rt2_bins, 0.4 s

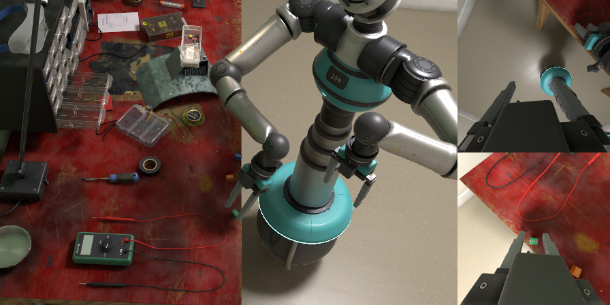R 461 19 38, 49 -5 -87, -11 -99 0, 38. L 331 230 246, 0 0 -100, 0 -100 0, 80. Camera 1071 483 1274, -47 -39 -79, -72 69 8

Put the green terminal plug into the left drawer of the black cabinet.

0 131 128 105 128 128 125 132 128 128 128 128 128 128 0
